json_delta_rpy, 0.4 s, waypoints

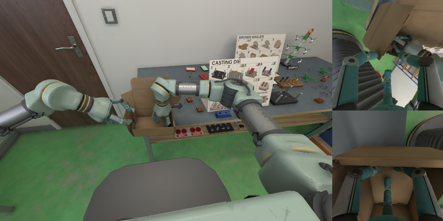R 509 -50 18, 3 0 -100, -84 54 -2, 32, tips 0 -24 147, 21 12 146, -21 12 147. L 447 118 155, 16 -64 -75, 86 -28 42, 54, tips 0 35 147, 29 -17 146, -31 -18 147. Base. Head -8 48. Camera 99 -10 561, 66 -9 -74, -14 -99 0

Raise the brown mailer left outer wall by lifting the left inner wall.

{"right": {"position": {"x": 0.5, "y": -1.0, "z": -15.3}, "rotation": {"roll": 0.0, "pitch": -0.2, "yaw": 0.2}, "grip": 0.30, "thumb": {"thumb_x": 0.0, "thumb_y": -2.5, "thumb_z": -0.1}, "index": {"index_x": 8.0, "index_y": 9.9, "index_z": 6.0}, "middle": {"middle_x": -0.7, "middle_y": 1.4, "middle_z": 0.9}}, "left": {"position": {"x": 21.0, "y": 90.4, "z": -6.4}, "rotation": {"roll": 5.1, "pitch": 13.7, "yaw": 7.4}, "grip": 0.37, "thumb": {"thumb_x": 0.0, "thumb_y": -0.7, "thumb_z": 0.2}, "index": {"index_x": 0.1, "index_y": -0.3, "index_z": 0.9}, "middle": {"middle_x": -0.3, "middle_y": 0.6, "middle_z": 0.1}}, "base": {"forward": 0.2, "left": 0.0, "turn_left": 0.0}}
